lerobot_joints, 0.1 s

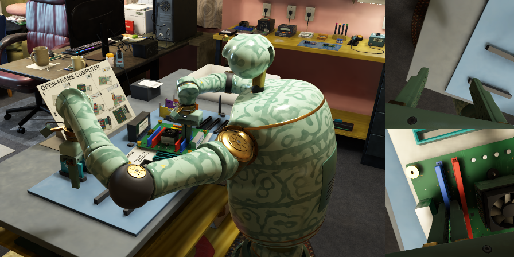R joints 95 34 -77 122 -137 125 123, 417 -111 882, 0 0 -100, 99 16 0, 5. L joints 133 76 -99 106 -128 135 -10, 441 421 1003, 0 0 -100, 17 -99 0, 63. Torso joints 197. Base. Camera -240 1085 1595, 42 -80 -44, -88 -47 2
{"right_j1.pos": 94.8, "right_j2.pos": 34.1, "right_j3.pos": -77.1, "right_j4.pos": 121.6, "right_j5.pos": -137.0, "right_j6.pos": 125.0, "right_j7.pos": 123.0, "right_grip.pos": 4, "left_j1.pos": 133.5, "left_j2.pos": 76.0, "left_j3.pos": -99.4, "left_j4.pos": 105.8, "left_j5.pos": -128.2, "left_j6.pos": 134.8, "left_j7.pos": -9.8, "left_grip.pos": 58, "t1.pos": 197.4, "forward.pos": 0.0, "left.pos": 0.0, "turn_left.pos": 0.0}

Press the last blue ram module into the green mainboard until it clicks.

{"right_j1.pos": 93.0, "right_j2.pos": 34.3, "right_j3.pos": -78.1, "right_j4.pos": 121.5, "right_j5.pos": -138.4, "right_j6.pos": 123.4, "right_j7.pos": 123.4, "right_grip.pos": 0, "left_j1.pos": 133.4, "left_j2.pos": 75.7, "left_j3.pos": -99.4, "left_j4.pos": 105.4, "left_j5.pos": -128.2, "left_j6.pos": 134.8, "left_j7.pos": -9.9, "left_grip.pos": 58, "t1.pos": 196.7, "forward.pos": 0.2, "left.pos": 0.0, "turn_left.pos": 0.0}
